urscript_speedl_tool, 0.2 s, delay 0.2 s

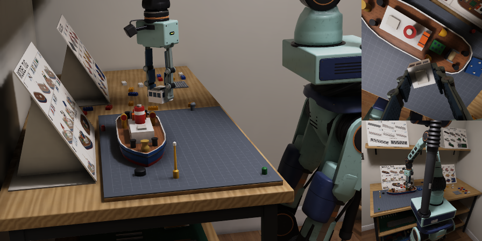R -68 362 1538, 0 100 0, -79 0 61, 45. Base. Camera 1321, -1 28 96, 100 4 0

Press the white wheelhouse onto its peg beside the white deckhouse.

speedl(in_tool([0.191, -0.004, -0.088, 0.00, -0.02, -1.18]), a=5)
rq_move(190)
set_base([0.000, 0.000, 0.00])
